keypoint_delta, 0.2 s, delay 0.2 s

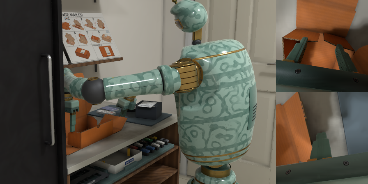R -81 516 1757, -29 95 13, 52 4 86, 0. L -299 461 1438, 0 100 -3, -84 2 54, 61. Base. Camera 544, 0 21 98, 100 -1 0

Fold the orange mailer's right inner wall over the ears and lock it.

R474464461501500499501500499 L499509500499501501506499496 B500500500
